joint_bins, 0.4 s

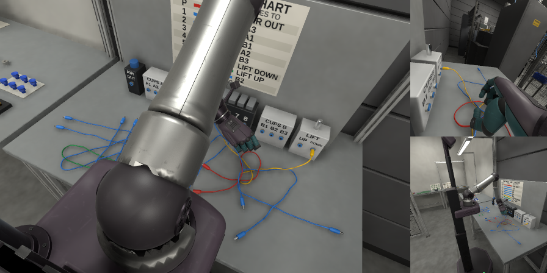R joints -4 66 14 94 112 -75 12, 498 -73 967, 24 -40 -88, -50 -83 25, 13, tips 17 27 106, 17 67 108, 7 44 74, -10 40 66, -21 39 59. Torso joints 881. Base. Camera -36 -107 1584, 61 22 -76, 42 -91 7

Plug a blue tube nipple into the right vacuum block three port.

166 125 122 129 143 144 132 36 128 128 128 128 128 128 128 128 128 128 128 128 128 128 128 128 128 128 128
